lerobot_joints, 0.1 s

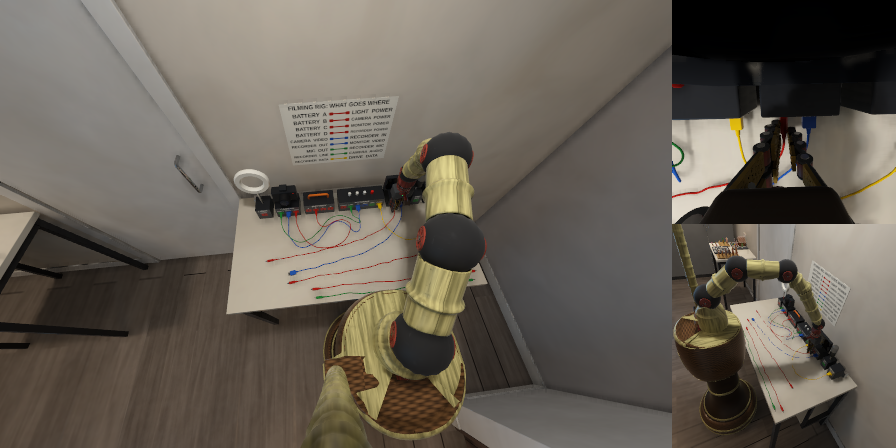R joints 18 47 32 69 1 30 -19, 655 -197 53, 3 0 -100, 2 -100 0, 10. Torso joints 378. Base. Head -6 61. Camera 45 182 1051, 48 -5 -88, -11 -99 0
{"j1.pos": 17.7, "j2.pos": 46.6, "j3.pos": 32.4, "j4.pos": 69.4, "j5.pos": 0.8, "j6.pos": 29.6, "j7.pos": -19.4, "grip.pos": 8, "t1.pos": 377.9, "forward.pos": 0.0, "left.pos": 0.0, "turn_left.pos": 0.0, "pan.pos": -6.2, "tilt.pos": 61.0}

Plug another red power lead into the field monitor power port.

{"j1.pos": 17.5, "j2.pos": 47.4, "j3.pos": 31.8, "j4.pos": 68.2, "j5.pos": 0.7, "j6.pos": 30.4, "j7.pos": -19.2, "grip.pos": 0, "t1.pos": 377.9, "forward.pos": 0.0, "left.pos": 0.0, "turn_left.pos": 0.0, "pan.pos": -6.3, "tilt.pos": 61.0}
